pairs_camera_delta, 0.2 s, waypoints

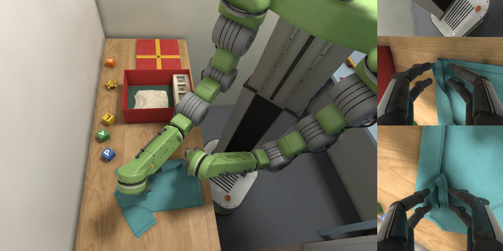R -195 220 857, -12 26 96, 42 89 -19, 35, tips 19 -26 147, 18 26 147, -18 26 147, -18 -25 147. L 11 156 920, -14 11 98, 7 99 -10, 32, tips 18 24 146, 18 -24 147, -18 -24 147, -18 24 147. Base. Camera 894, 10 -53 -84

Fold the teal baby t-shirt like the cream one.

R: position x=+0 y=-2 z=-2 rotation rx=-6.9 ry=+1.1 rz=+2.1 grip=+12 thumb thumb_x=+0 thumb_y=-7 thumb_z=+0 index index_x=+0 index_y=+7 index_z=+0 middle middle_x=+0 middle_y=+7 middle_z=+0 ring ring_x=+0 ring_y=-8 ring_z=+0 | L: position x=+0 y=-5 z=+0 rotation rx=-10.2 ry=+0.7 rz=-1.6 grip=+13 thumb thumb_x=+0 thumb_y=+8 thumb_z=+0 index index_x=+0 index_y=-8 index_z=+0 middle middle_x=+0 middle_y=-9 middle_z=+0 ring ring_x=+0 ring_y=+9 ring_z=+0 | base forward=+0 left=+0 turn_left=+0.0
